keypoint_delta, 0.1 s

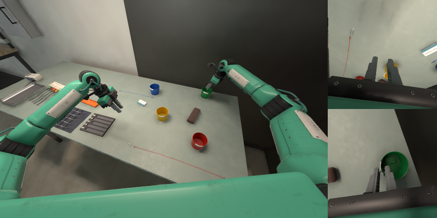R 347 524 699, -20 95 25, 52 -11 85, 13. L -254 469 417, 36 93 -2, 4 0 100, 22. Base. Camera 1513, 0 75 66, 100 0 0

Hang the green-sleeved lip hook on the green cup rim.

R497517498502500499497502492 L500500500 B500500500
